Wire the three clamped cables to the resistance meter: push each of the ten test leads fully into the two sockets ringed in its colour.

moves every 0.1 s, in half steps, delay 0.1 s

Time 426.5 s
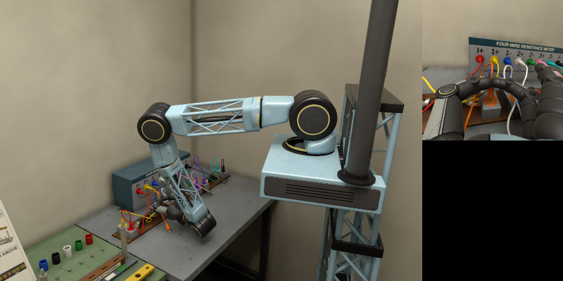C520 R446691588431498573573495569000t500487659i530596676m500507662r470595676e456584524

R512506495t500523482i500499501m500466470r500500501
hold
hold
hold
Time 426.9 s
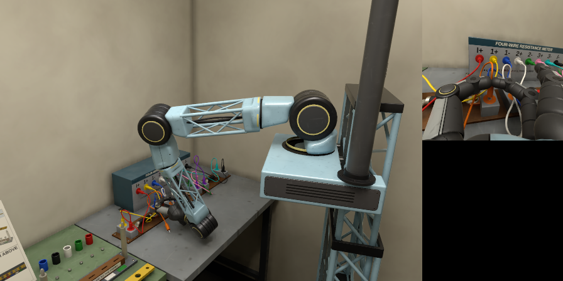C520 R447691588431497573573495569000t500487660i530595676m500507662r470595676e456585524

hold
R509510495
R510516493
R509522495
R507522496
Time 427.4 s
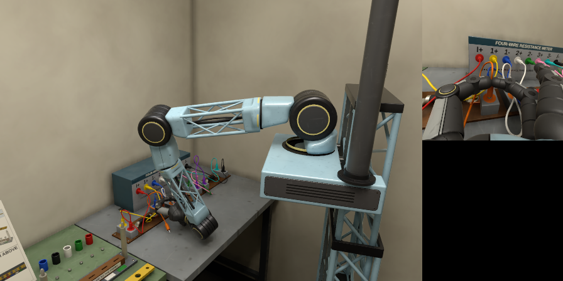C520 R448692588431497573573495569000t500487660i530595677m500507662r470595677e457586524

R507526496
R507526496
hold
R507522496
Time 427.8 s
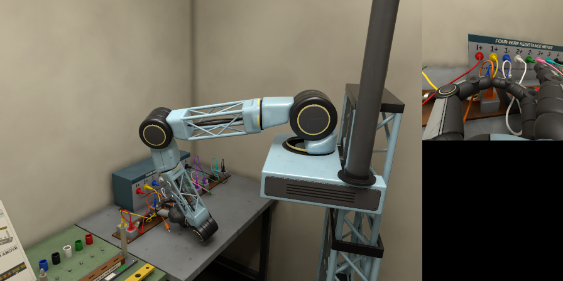C520 R448693588431496573573495569000t500487660i530595677m500507662r470595677e457588525

hold
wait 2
R506510495
R506500495t500524482r500500499
Rt500517487i500508496m500475479r500508496
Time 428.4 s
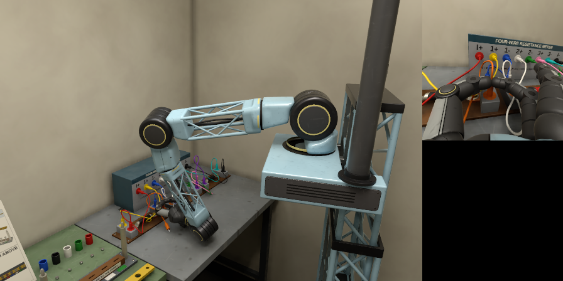C520 R448693588431497573573495569000t500487660i530595677m500507662r470595677e457588525

R507498496t500502495i500520488m500496492r500520488
Rt500492498i500521488m500511498r500522486
Rt500490498i500516489m500514498r500520486
R504500496t500490499i500514489m500515501r500513491
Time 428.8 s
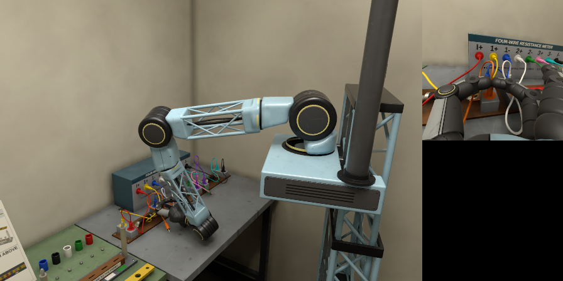C520 R448693588431498573573495569000t500486659i530607670m500507661r470607670e457587525

Rt500495500m500507501
Rr500504497
Rt500501500m500499500
hold
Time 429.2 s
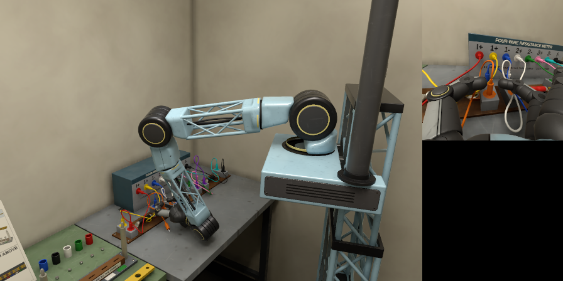C520 R448693587431498573573495569021t500477658i530623658m500521660r470623658e457587525

hold
R518496481e494510460
R536492462499500499500e487516414
R535488452488500489500e482478408
R525488456474504480500e483430440
